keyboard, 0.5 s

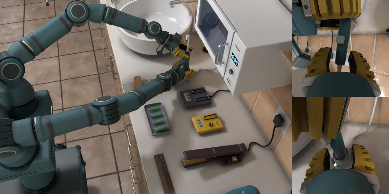R 171 1073 1129, 56 33 76, 79 7 -61, 53. L 176 979 1134, 82 50 -26, 31 0 95, 44. Camera 1113, -1 75 66, 100 2 0

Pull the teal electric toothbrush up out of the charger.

R> x19 L> w1 x40
